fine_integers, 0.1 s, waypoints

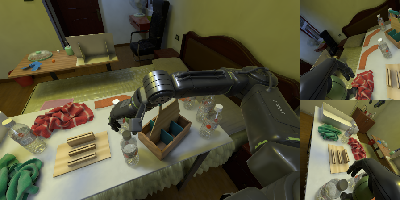R 373 -36 1056, -1 0 -100, 62 79 0, 48, tips 15 15 125, 24 78 126, 6 78 125, -10 40 66, -22 40 59. L 563 342 1218, 9 -9 -99, -62 78 -13, 23, tips 15 -28 124, 24 -65 126, 6 -66 126, -10 -41 66, -22 -39 59. Base. Camera 102 -27 1434, 69 -25 -68, -34 -94 0
37305,-3573,105553,-10220,-29620,-14,4832,1508,1498,12463,2372,7841,12556,635,7818,12500,-1015,4012,6578,-2164,3951,5915,56269,34236,121843,-10167,29140,-1802,2285,1494,-2801,12405,2398,-6547,12558,649,-6626,12552,-974,-4070,6567,-2163,-3886,5945,0,0,0

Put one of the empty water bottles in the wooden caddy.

37305,-3573,104053,-10370,-29578,-80,3757,1508,2098,12463,2372,7341,12556,635,7318,12500,-990,3993,6517,-2154,3959,5898,56283,34191,121833,-10165,29143,-1806,2389,1500,-2702,12443,2399,-6641,12556,642,-6640,12504,-977,-4077,6548,-2143,-3878,5941,2,3,1
